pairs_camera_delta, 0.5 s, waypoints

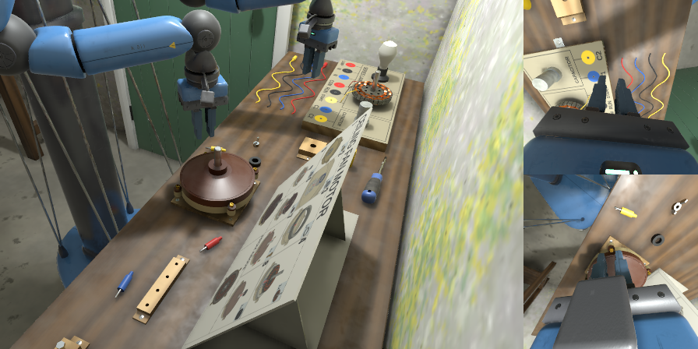R -130 -99 844, -7 75 66, 91 -21 34, 18. L 136 -284 1024, -8 75 65, -74 -48 47, 20. Base. Camera 1395, 8 -75 -65

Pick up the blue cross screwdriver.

R: position x=+0 y=-2 z=-2 rotation rx=+0.0 ry=-0.1 rz=+0.1 | L: position x=+0 y=+0 z=+0 | base forward=+0 left=+0 turn_left=+0.0
